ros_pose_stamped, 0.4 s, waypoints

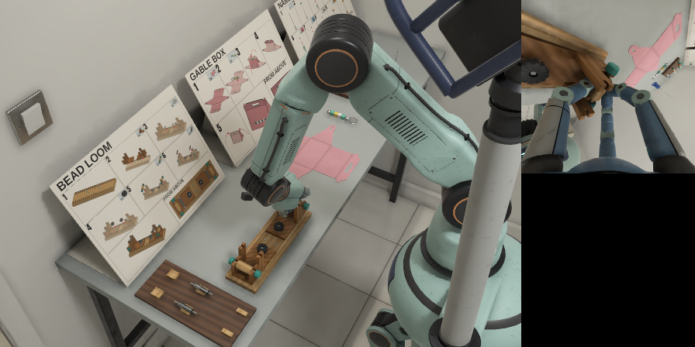R 368 -30 74, 3 -65 -76, 3 -76 65, 12, tips 0 -29 152, 6 2 145, -6 2 145. Base. Camera -47 796 1070, 38 -60 -71, -85 -53 0
pose: {position: {x: 0.3684, y: -0.0297, z: 0.0735}, orientation: {x: 0.938, y: 0.017, z: 0.007, w: 0.346}}
gripper: {position: 0.0123}
thumb: {thumb_x: 0.0000, thumb_y: -0.0293, thumb_z: 0.1523}
index: {index_x: 0.0063, index_y: 0.0017, index_z: 0.1455}
middle: {middle_x: -0.0065, middle_y: 0.0016, middle_z: 0.1454}
base: {forward: 0.0000, left: 0.0000, turn_left: 0.000}

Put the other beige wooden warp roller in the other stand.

pose: {position: {x: 0.3683, y: -0.0308, z: 0.0646}, orientation: {x: 0.938, y: 0.017, z: 0.008, w: 0.346}}
gripper: {position: 0.0000}
thumb: {thumb_x: 0.0000, thumb_y: -0.0227, thumb_z: 0.1503}
index: {index_x: 0.0016, index_y: -0.0020, index_z: 0.1425}
middle: {middle_x: -0.0018, middle_y: -0.0027, middle_z: 0.1423}
base: {forward: -0.0002, left: -0.0002, turn_left: 0.000}
